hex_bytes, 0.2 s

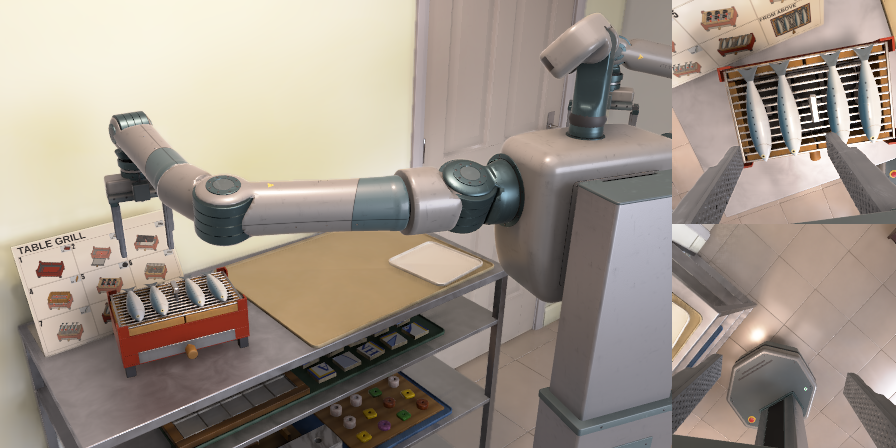R 661 504 1598, 0 100 0, 93 0 -36, 128. L -416 601 1268, -1 100 1, 92 0 40, 87. Base. Camera 873, 0 40 92, 100 1 0

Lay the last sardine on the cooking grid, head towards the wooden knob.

8008008008008008000007FC80D7E880380B802513800800800
